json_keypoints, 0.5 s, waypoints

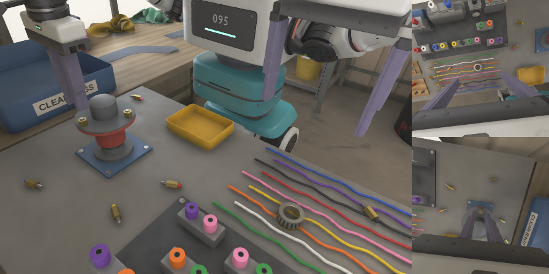R 526 -80 1030, 0 0 -100, 2 -100 0, 28. L 380 339 1118, 0 0 -100, 0 -100 0, 128. Base. Camera 740 432 1326, -62 -49 -62, -63 77 2
{"right": {"points": [526.6, -79.6, 1149.9, 525.8, -56.3, 1029.8, 526.8, -104.2, 1030.0]}, "left": {"points": [380.1, 339.5, 1238.5, 380.2, 265.5, 1118.5, 380.0, 413.5, 1118.5]}, "base": [0.0, 0.0, 0.000]}

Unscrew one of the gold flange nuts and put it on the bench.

{"right": {"points": [527.5, -82.7, 1102.3, 526.8, -58.2, 982.4, 527.5, -106.2, 982.2]}, "left": {"points": [379.7, 339.5, 1238.5, 379.8, 265.5, 1118.5, 379.6, 413.5, 1118.5]}, "base": [-0.2, 0.0, 0.000]}
